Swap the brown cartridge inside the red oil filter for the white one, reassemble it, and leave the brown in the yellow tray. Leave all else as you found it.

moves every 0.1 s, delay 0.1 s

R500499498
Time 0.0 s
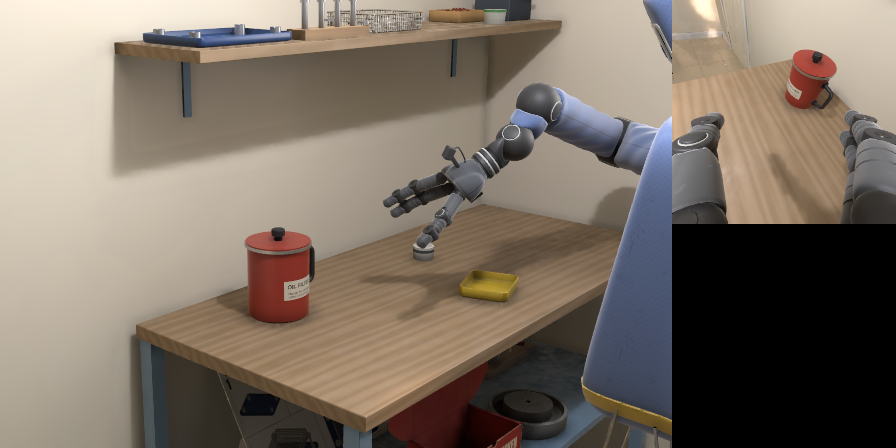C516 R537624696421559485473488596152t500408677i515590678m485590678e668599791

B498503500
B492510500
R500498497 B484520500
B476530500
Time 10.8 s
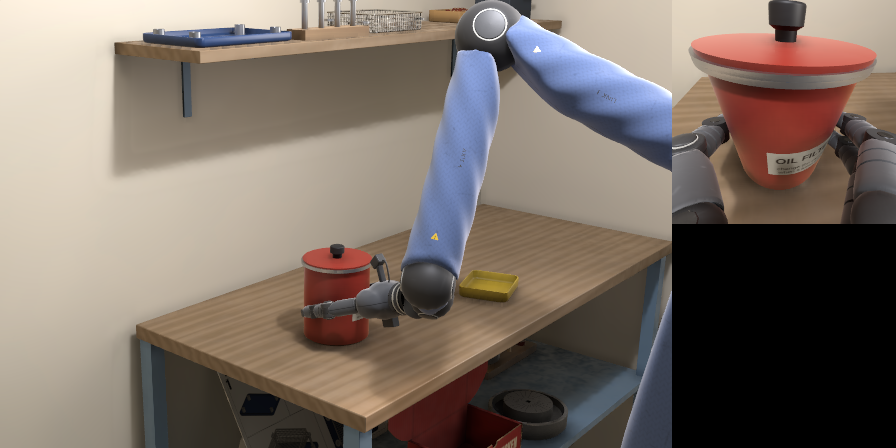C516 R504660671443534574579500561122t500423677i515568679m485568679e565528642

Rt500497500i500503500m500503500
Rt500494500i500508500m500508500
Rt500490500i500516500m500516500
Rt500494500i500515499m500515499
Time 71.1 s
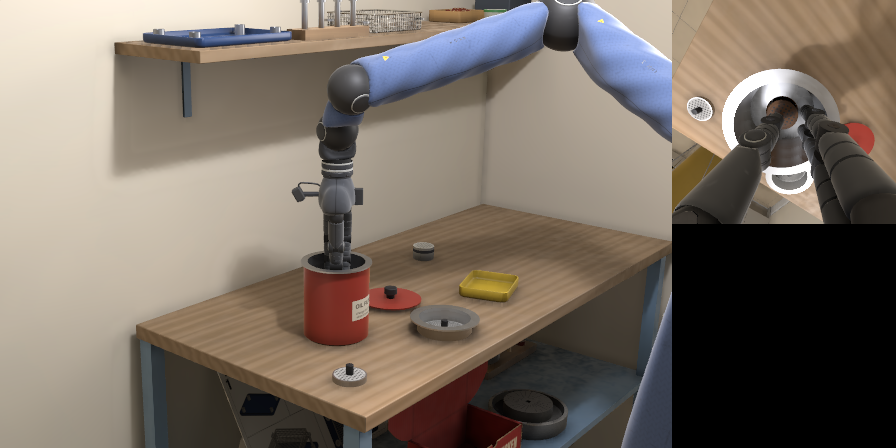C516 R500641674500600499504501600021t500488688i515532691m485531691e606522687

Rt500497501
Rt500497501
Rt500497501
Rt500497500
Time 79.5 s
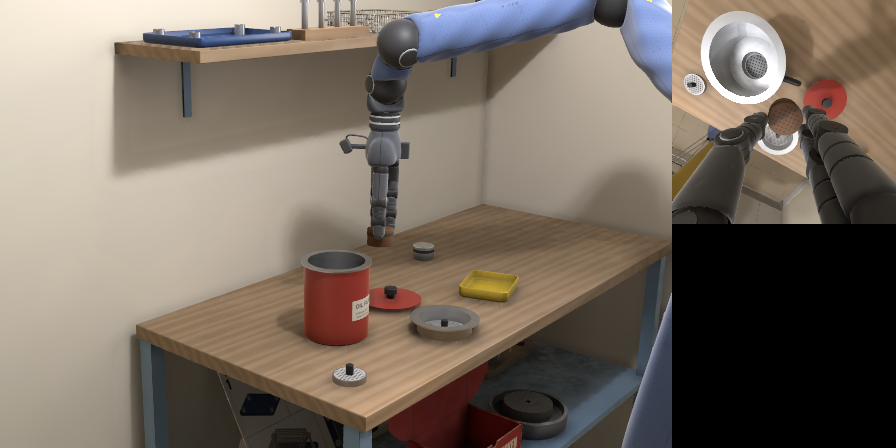C516 R524621690499600499518501598045t500466689i515535692m485533692e634512696

R542512527500508499500e537509518
R542515525500508499500e536512518
R541518526500507499500e535515518
R541518526501507500500e536516517
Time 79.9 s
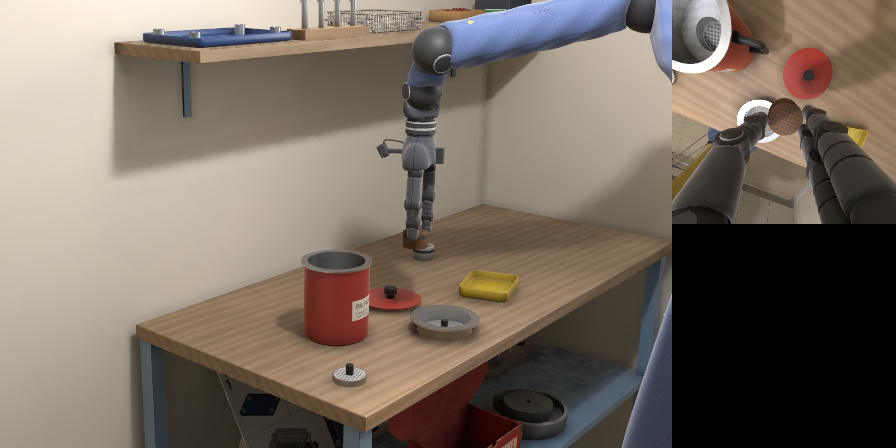C516 R543626703499600499530501595045t500466689i515535692m485533692e652515704

R541518526501508500500e536516516
R541518525500508499500e536517515
R541518525500508499500e535518513
R541519525500507499500e536518511
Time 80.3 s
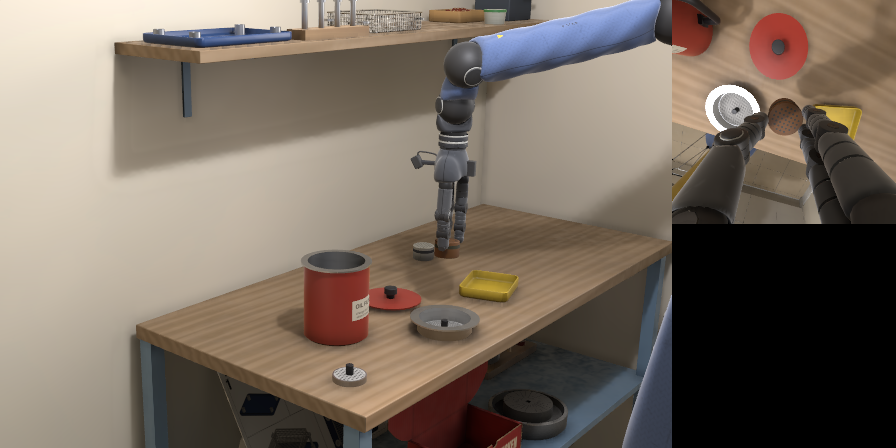C516 R563636716500600499542501591045t500466689i515535692m485533692e672523711

R541518526501507500500e536518510
R540517525501508500500e535518509
R537516523500507500500e532518508
R531514519500506499500e526516506
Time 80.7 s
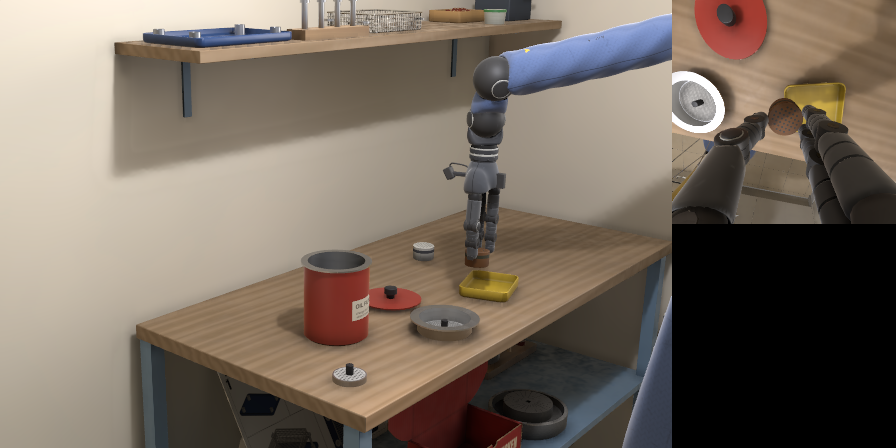C516 R578644726499600499550501586045t500466689i515535692m485533692e685529714

R518507511e514510503
Re504504501
hold
hold
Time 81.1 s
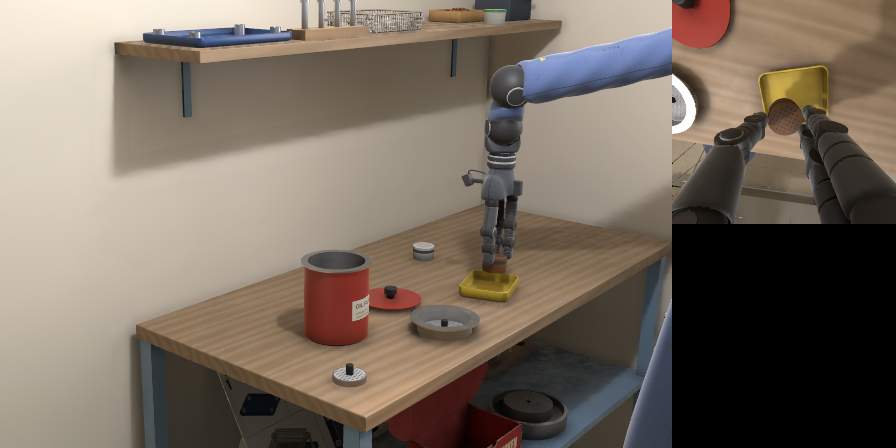C516 R587648732499600499555501584045t500466689i515535692m485533692e692533715

R499505506
R498513513
R497519513
R497521509
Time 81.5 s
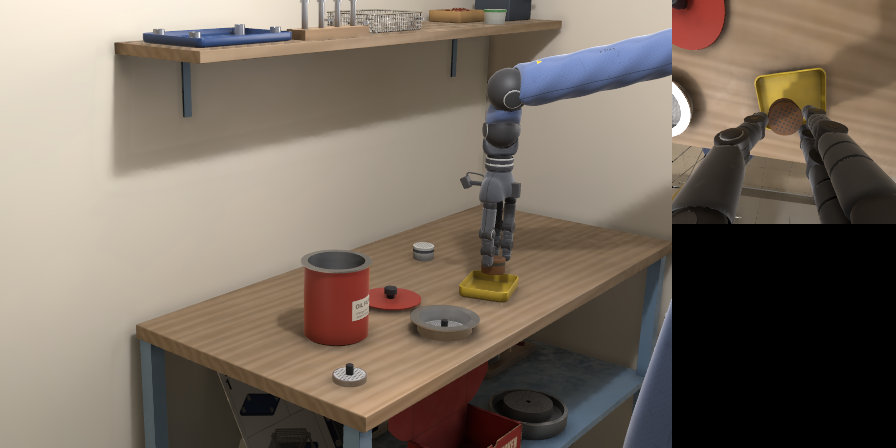C516 R587651734500600499555501583045t500466689i515535692m485533692e690534716

R498519505501500501500
R500515501
R501510498
R500507498
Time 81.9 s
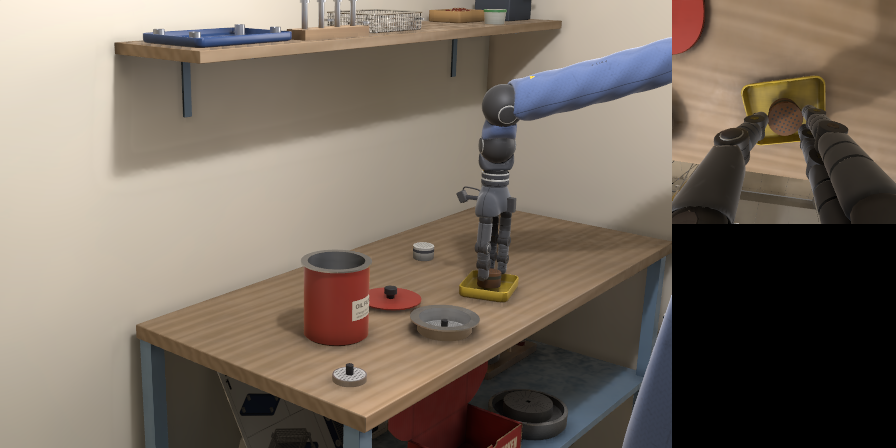C516 R586660737500600499555501584045t500466689i515535692m485533692e689539718

Re499509504
R500501499
hold
hold
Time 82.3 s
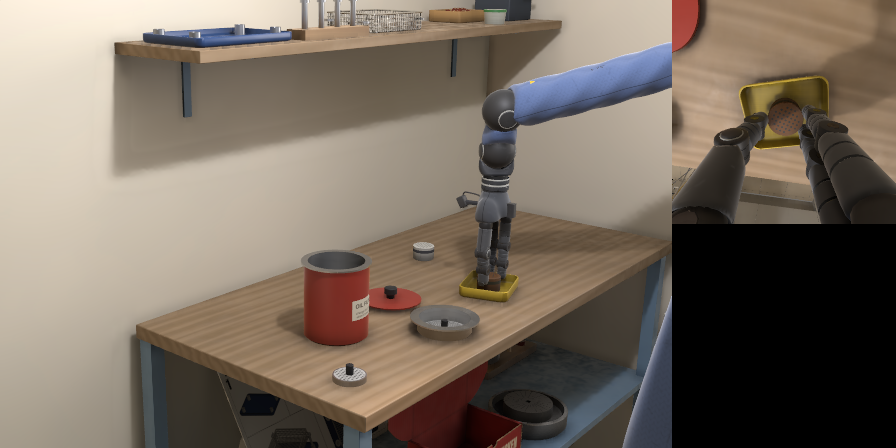C516 R586662737500600500555501584045t500466689i515535692m485532692e689541719

R500498498t500499500m500501500
Rm500501500
Rt500497500m500499500
Rt500497500
Rt500497500
Rt500497500i500501500m500501500
Rt500497500
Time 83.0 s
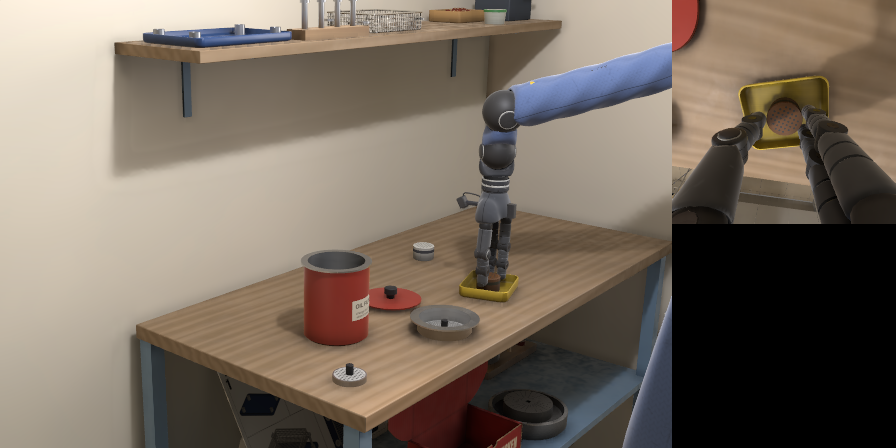C516 R586662737499600500555501584049t500462689i515535692m485532692e689541719

Rt500497500
Rt500497500
Rt500497500m500501500
Rt500497500i500499500
Rt500497500m500501500
R500497499t500497500
R501490500t500497500
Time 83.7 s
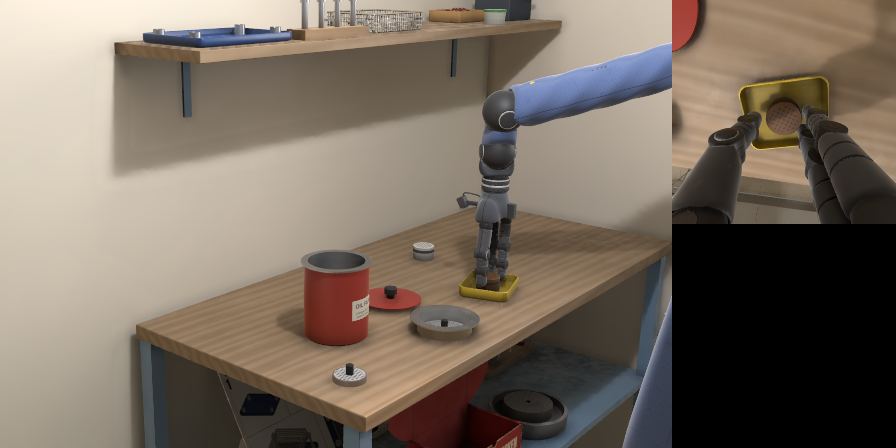C516 R586662737499600500555501584055t500456689i515535692m485531692e689541719

R500482503t500497500
R493481515t500497500
R485485529t500497500
R479492541t500497500e467498500
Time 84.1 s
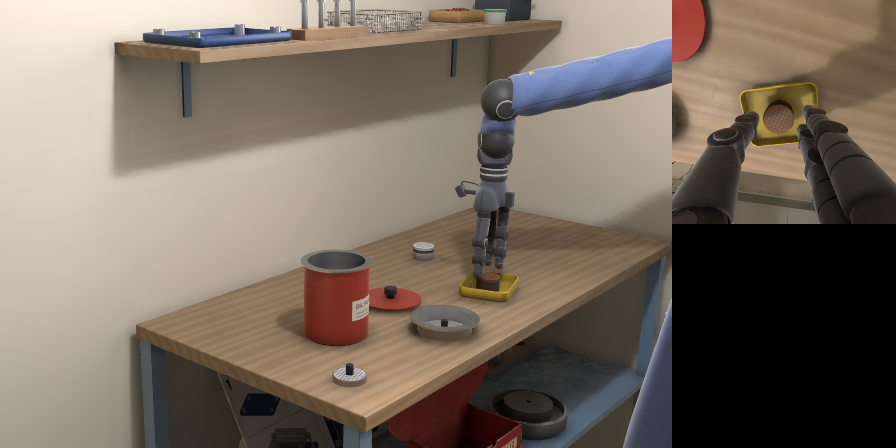C516 R584656742499600500555501584058t500452689i515535692m485530692e688539718

R475496547500501500500t500497500e461500500
R474498549t500497500
R475498549t500497500
R475497549t500497500
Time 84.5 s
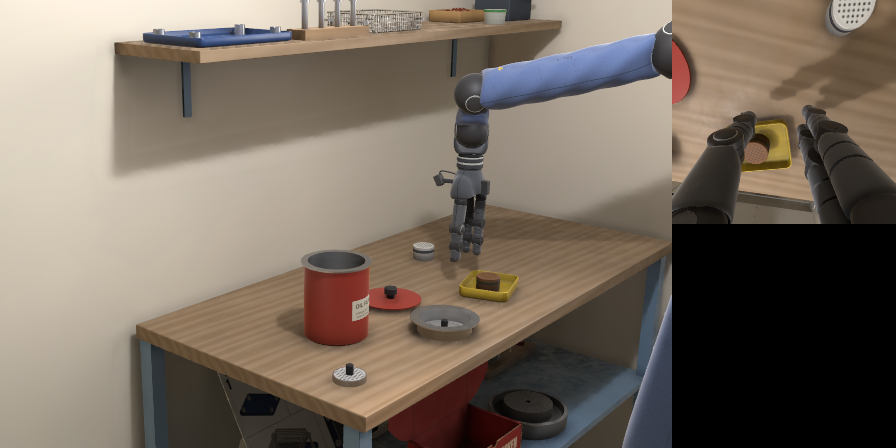C516 R573655763500600498556502583061t500449689i515535692m485530692e673538718

R475497548502501500500t500497500
R474498548t500497500
R475498548t500497500
R476498545t500497499
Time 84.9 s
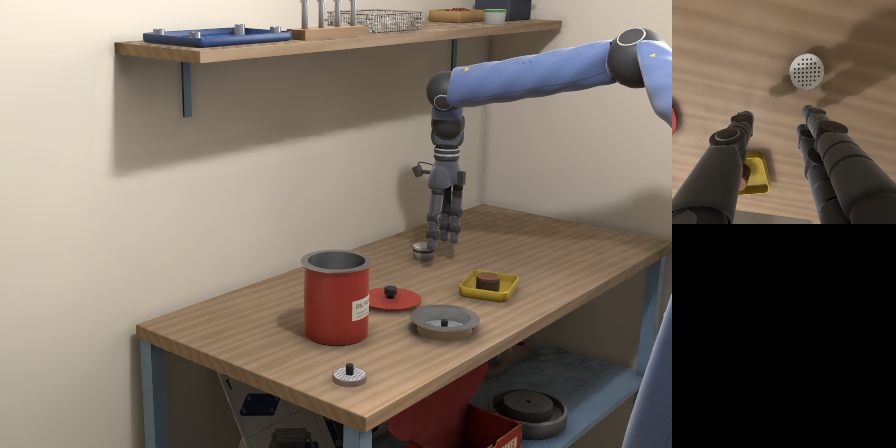C516 R563654785500600498556502583066t500444689i515535692m485530692e651543717

R480498539502501500500t500497499
R488498522t500497499
R496498506t500497499
R502497499t500497499
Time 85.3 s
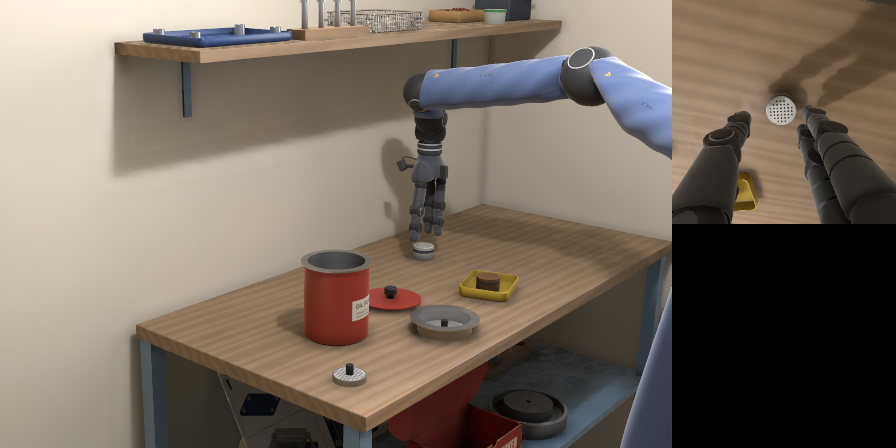C516 R556655799500600499557501582069t500441688i515535692m485530692e628551713

Rt500497499
Rt500497499
Rt500497499
Rt500497499
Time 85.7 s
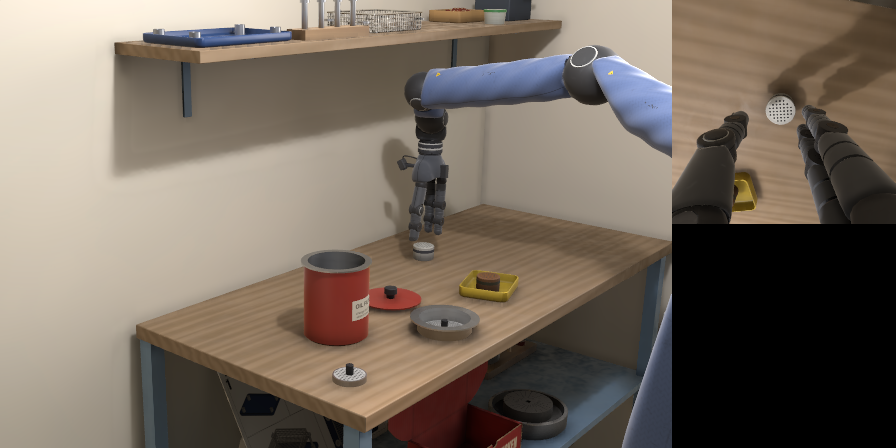C516 R556654798500600500557501582072t500438687i515535692m485530692e629551713

R500499498t500497499
Rt500497499
Rt500497499
Rt500497499
Rt500497499
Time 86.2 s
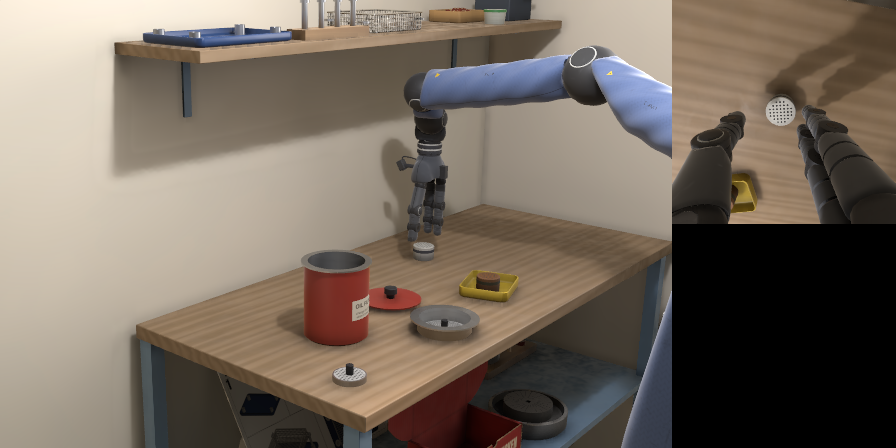C516 R556655799500600500557500582077t500433685i515535692m485530692e629551713

Rt500496499i500503500m500505500
Rt500492498i500518499m500520499
Rt500485495i500532495m500533496
Rt500480493i500544489m500553488
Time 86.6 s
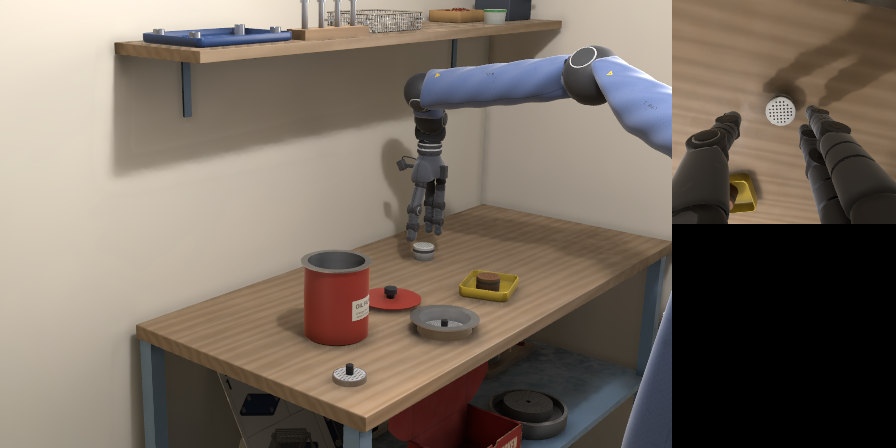C516 R556655799500600500557500582092t500427684i515544692m485537692e629551713

Rt500482493i500541487m500544489
hold
Rm500516492
Rm500508496
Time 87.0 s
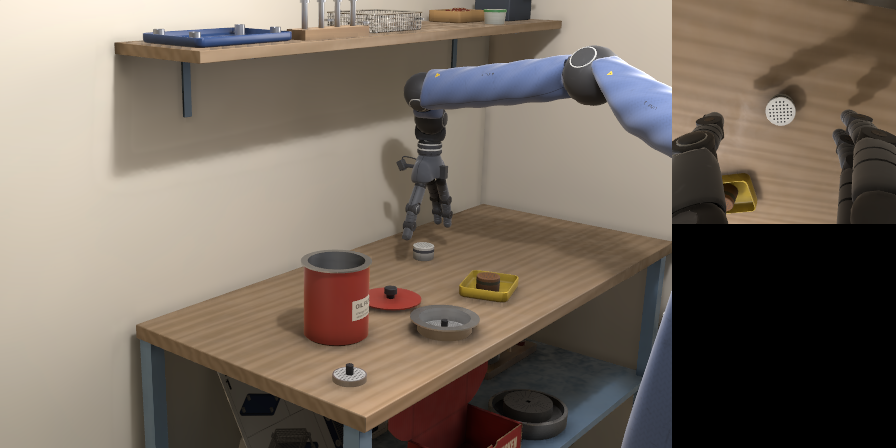C516 R556655799500600500557500582152t500407676i515588679m485584682e629551713

Rt500501500
R501497496
R502496492500500501500
R502496492
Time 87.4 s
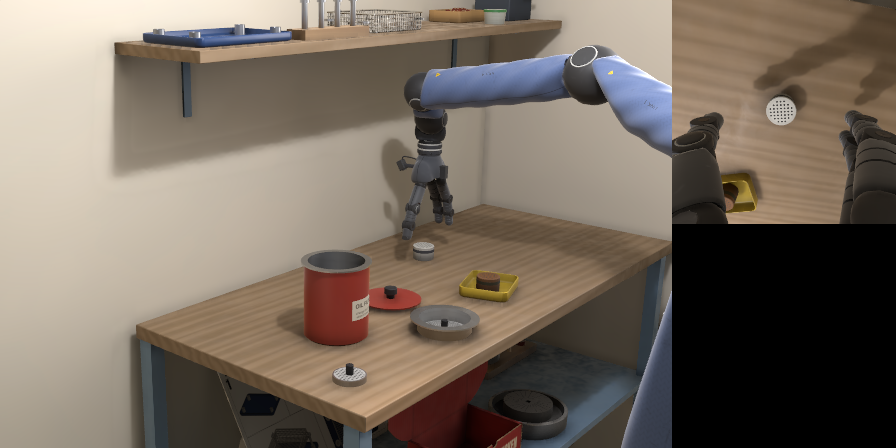C516 R556654798500600500557500582152t500408676i515591678m485590679e629551713

hold
hold
R500499497
hold
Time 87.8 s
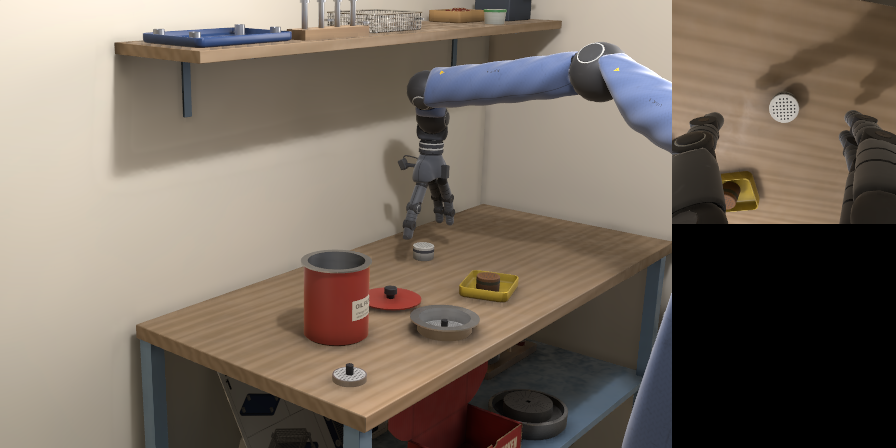C516 R556654797499600500557501582152t500408676i515591678m485590679e632549714

hold
hold
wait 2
R501497498
R502497498
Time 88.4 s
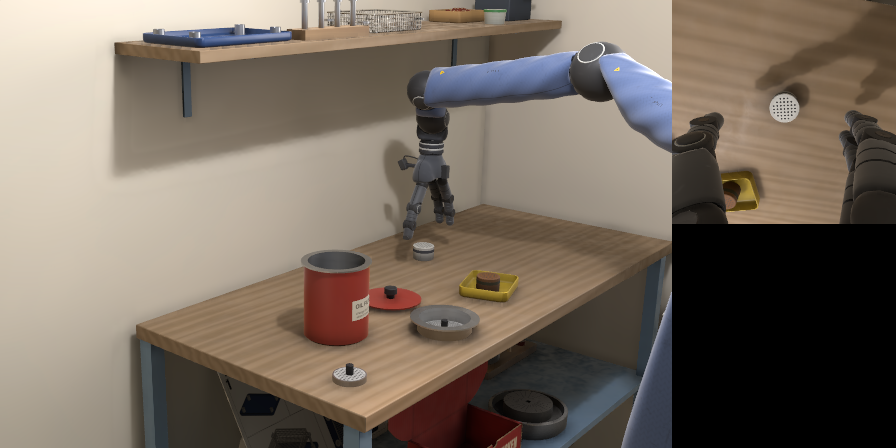C516 R556654796499600500557501582152t500408676i515591678m485590679e632549714

hold
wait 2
Rt500508504i500496502m500497501
Rt500537512i500481508m500480508
Rt500577511i500454512m500452512
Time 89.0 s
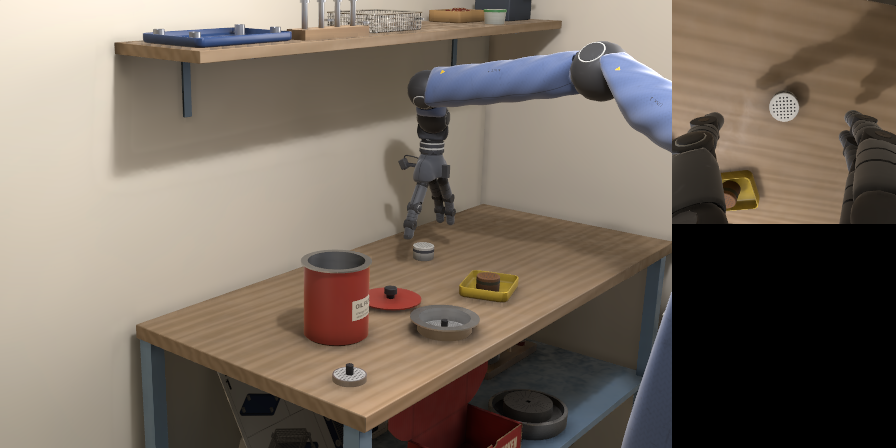C516 R556654796499600500557501582152t500409677i515590678m485589679e633549714

Rt500606492i500439510m500439510
Rt500602472i500445504m500446504
hold
hold
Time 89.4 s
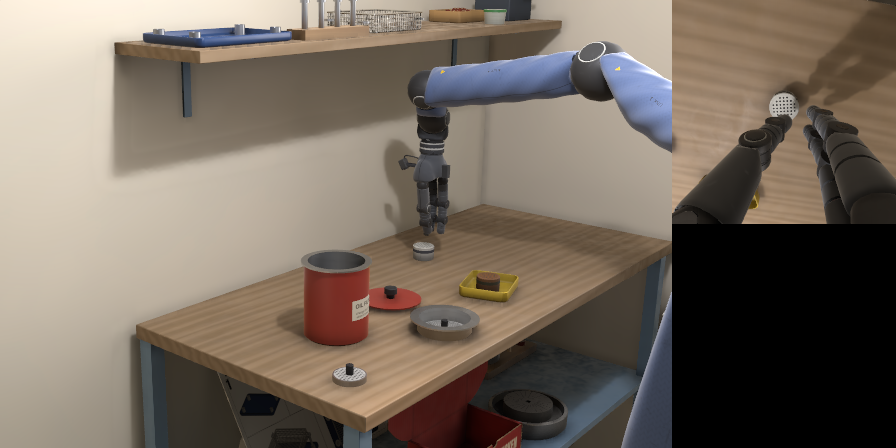C516 R556654796499600500557501582000t500516679i515533691m485532691e633549714

Rt500520486
Rt500517488m500487499
Rt500497502i500502500m500502500
Ri500502500
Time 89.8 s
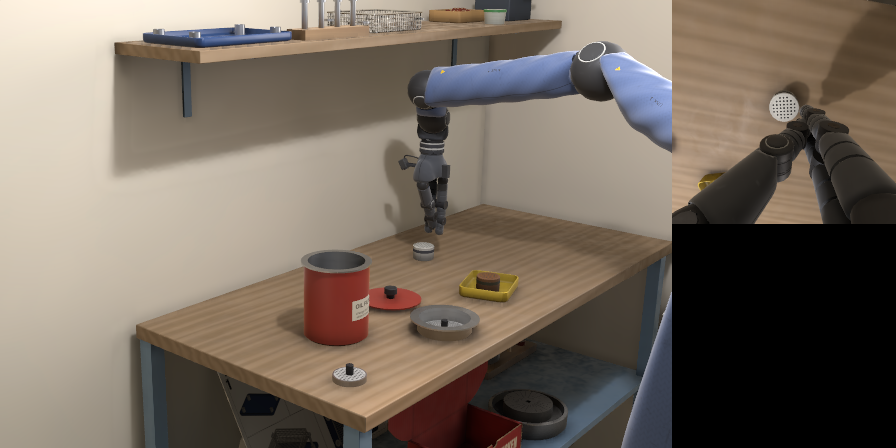C516 R556654796499600500557501582000t500525674i515531691m485532692e633549714

Rt500497502
Rt500497502i500502500m500502500
Rt500496502
Rt500495503
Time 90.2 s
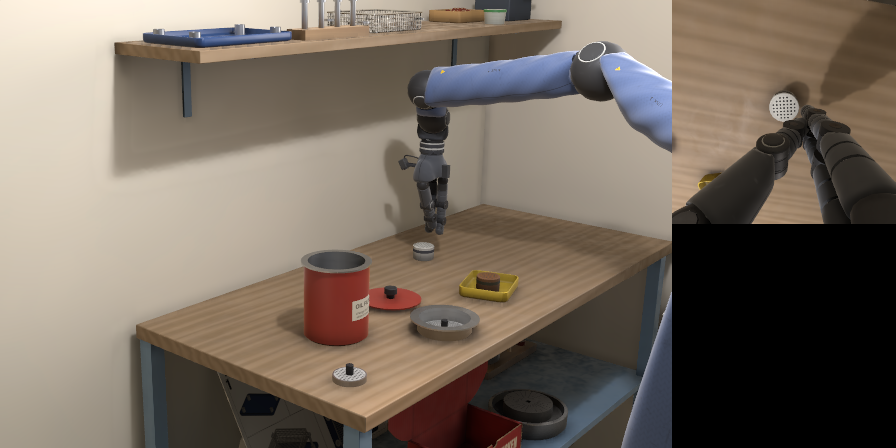C516 R556654796499600500557501582000t500522676i515533691m485534692e633549714

Rt500495502i500502500m500502500
Rt500495502i500502500
Rt500495502m500502500
Rt500495502i500502500m500502500
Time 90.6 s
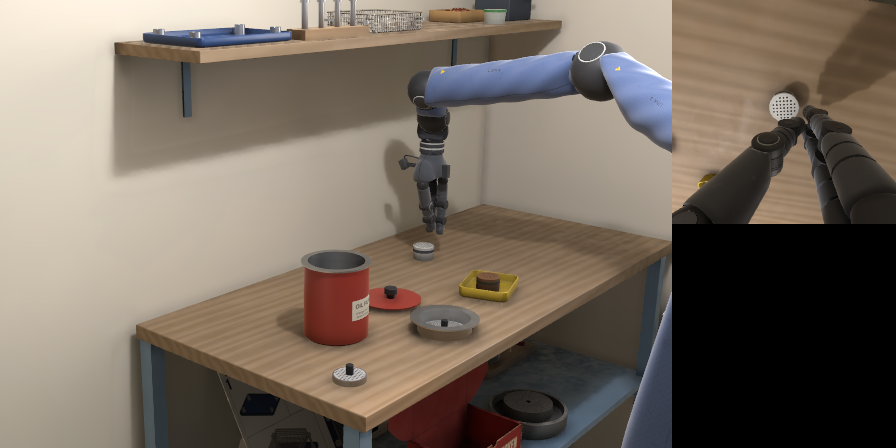C516 R556654796499600500557501582000t500516679i515536691m485536692e633549714

Rt500495502i500502500m500502500
Rt500495502m500502500
Rt500495502i500502500m500502500
Rt500495502m500502500
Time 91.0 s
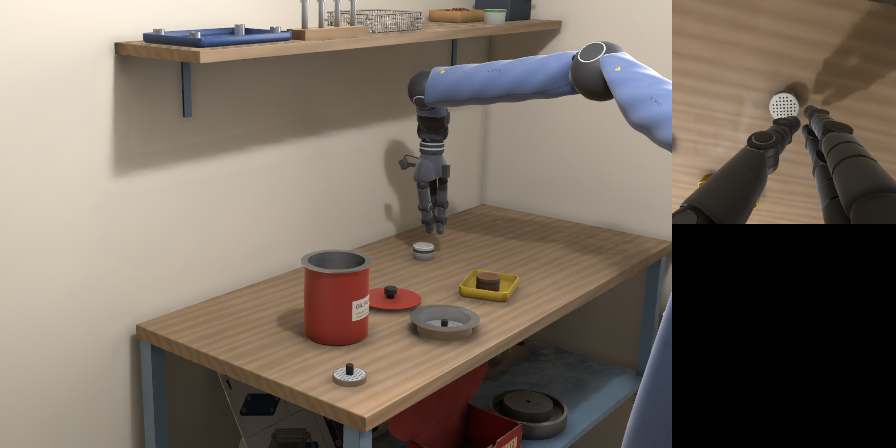C516 R556654796499600500557501582005t500510681i515538691m485538692e633549714

Rt500495502i500502500m500502500
Rt500495502i500495500m500496500
Rt500495502m500495500
Rt500495502m500495500
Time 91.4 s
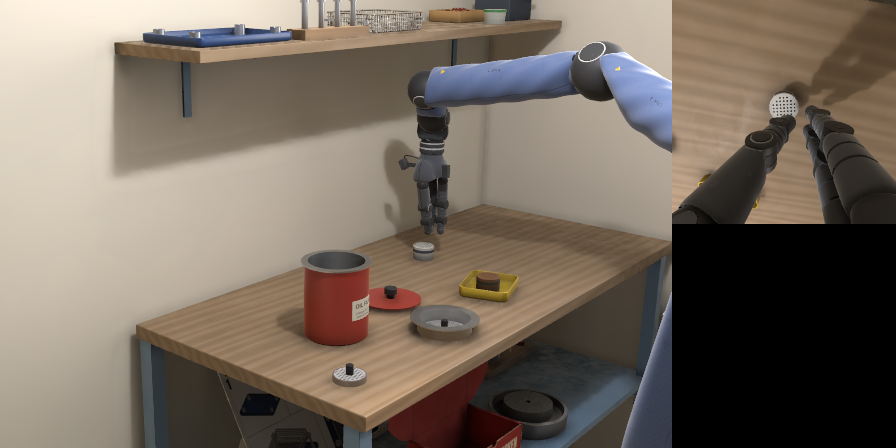C516 R556654796499600500557501582012t500504684i515538691m485539692e633549714

Rt500496501i500495500m500497500
Rt500497501i500496500
Rt500496501
Rt500494501i500499500
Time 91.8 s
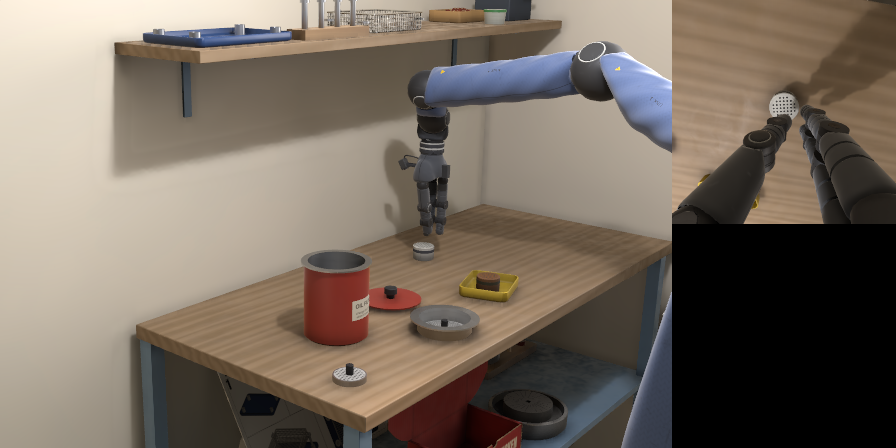C516 R556654796499600500557501582012t500498686i515531691m485534692e633549714

Rt500495501i500501500
Rt500494501i500501500
Rt500494501
Rt500494501
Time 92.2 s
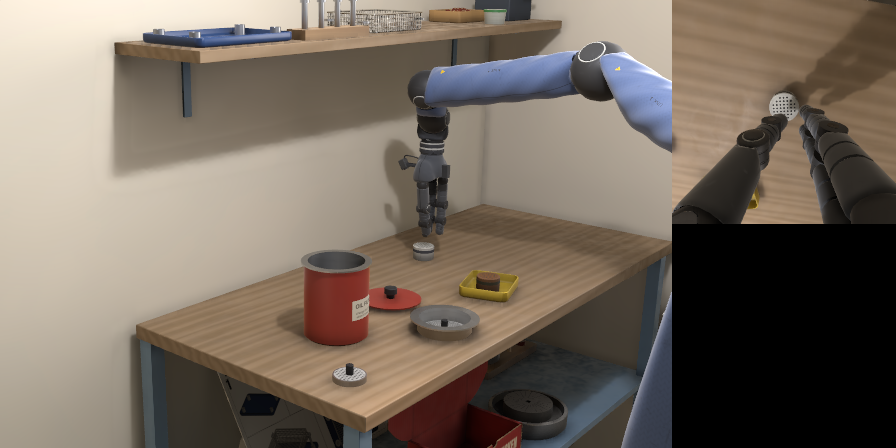C516 R556654796499600500557501582017t500493687i515531691m485534692e633549714

R499502500t500497501
R496508502499499499500t500497501
R495510503t500497501
Rt500497501
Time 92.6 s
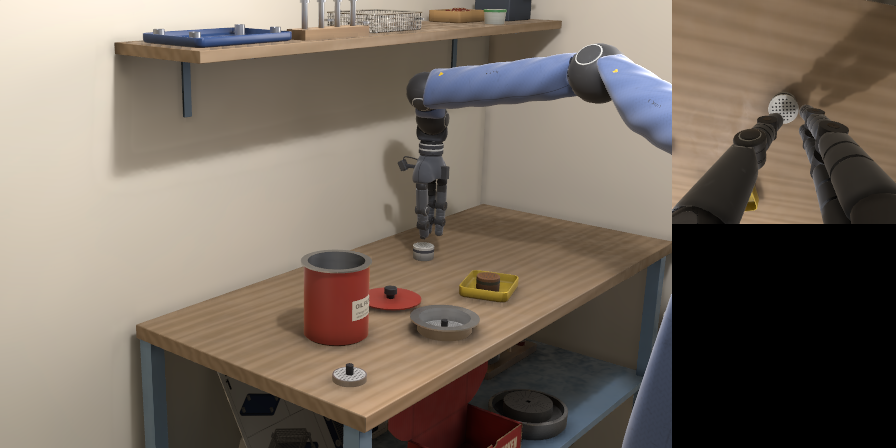C516 R556655797499600499556501583023t500487688i515531691m485534692e630551713

Rt500497501
Rt500497501
R501498497
hold
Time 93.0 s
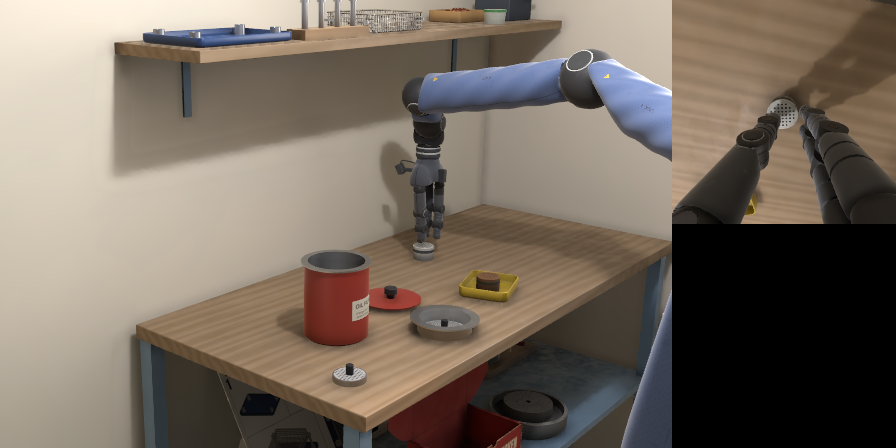C516 R555657798500600498556501583027t500483689i515531691m485534692e628553713

Rt500497500
R500500498t500497500
Rt500497500
Rt500497500
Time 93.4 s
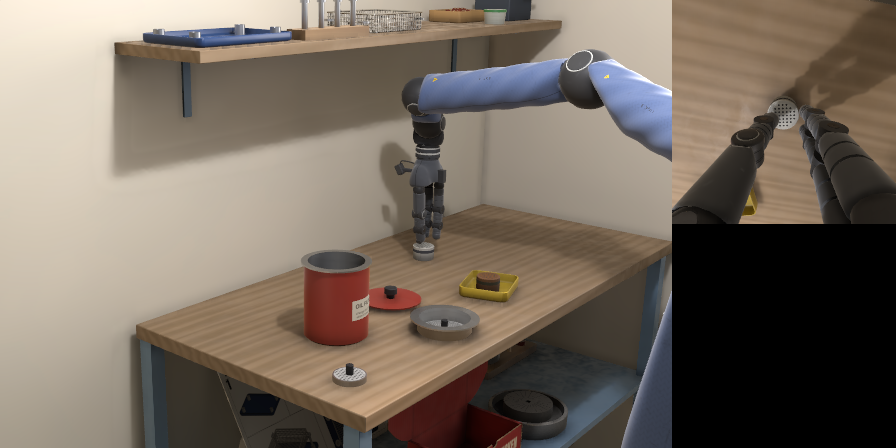C516 R555657798500600499556501583030t500480689i515531691m485534692e627553713

Rt500497500
Rt500497500
Rt500497500
Rt500497500
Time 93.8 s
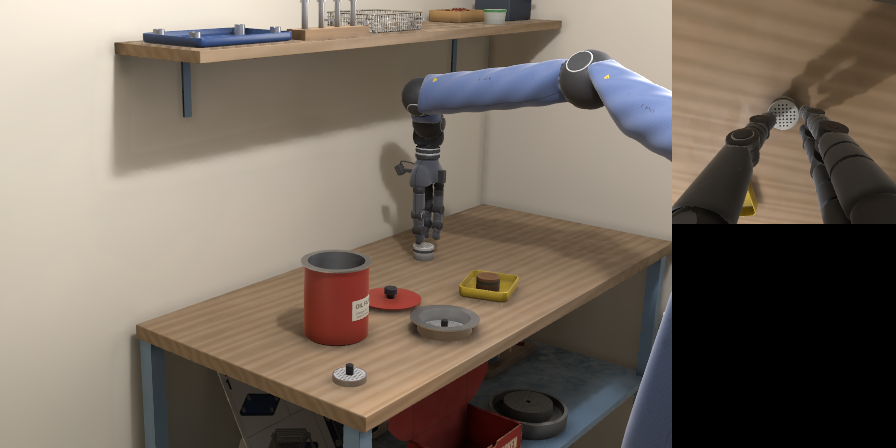C516 R555657798500600499556501583033t500477689i515531691m485534692e627553713

Rt500497500
Rt500497500
Rt500497500
Rt500497500
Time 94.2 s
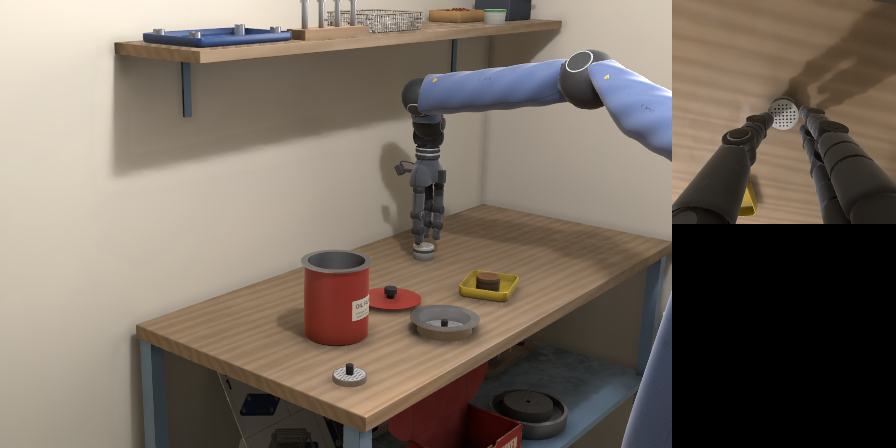C516 R555657798500600499556501583037t500473689i515531691m485534692e627553713

Rt500497500
Rt500497500
Rt500497500
Rt500497500
Rt500497500
Rt500497500
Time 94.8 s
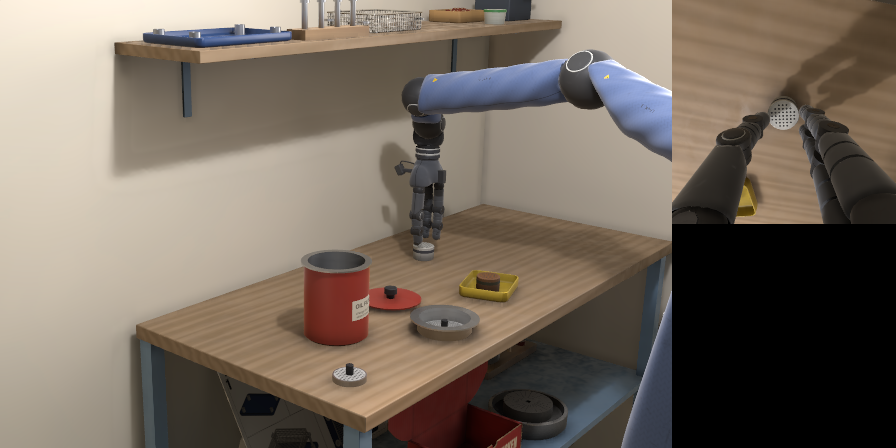C516 R555657798500600499556501583043t500467689i515531691m485534692e627553713

R500499498t500497500
R501504498t500497500
R501509498t500497500
R502511498t500497500
R501510498t500497500
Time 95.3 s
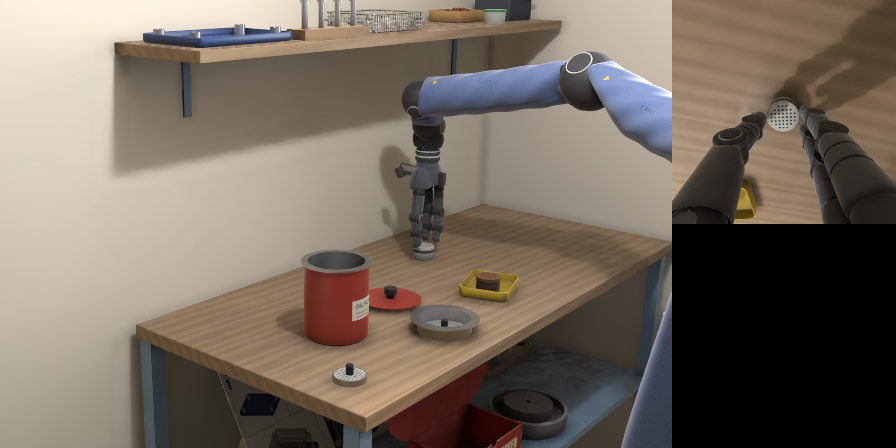C516 R555660798500600498556501583047t500463689i515531691m485534692e627554713

R501505498t500497500
Rt500497500
Rt500497500
Rt500497500
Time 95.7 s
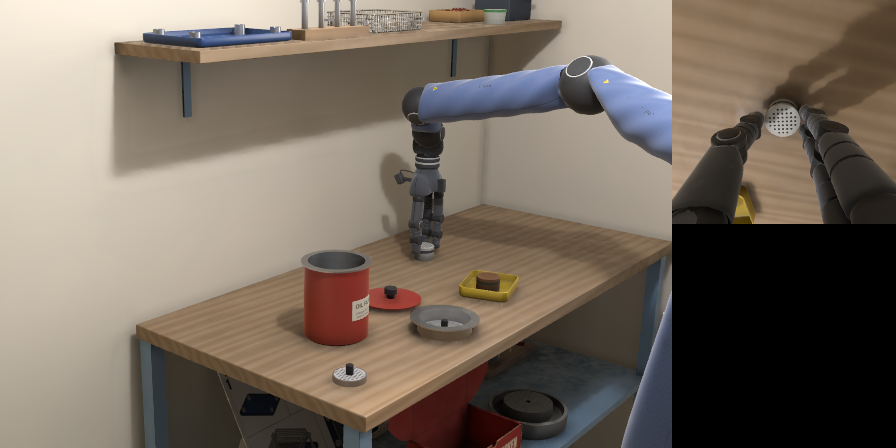C516 R555663798500600498556501583051t500459689i515531691m485534692e628556714

Rt500497500
Rt500497500
R502498498t500497500
R502497498t500497500
Rt500497500
Rt500497500
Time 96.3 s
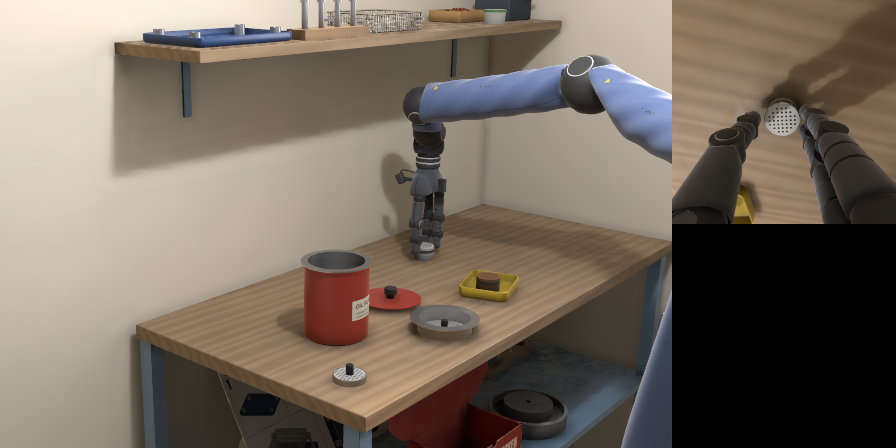C516 R555663798500600499556501583056t500455689i515532691m485534692e628555714

Rt500497500
Rt500497500
Rt500504500
hold
hold
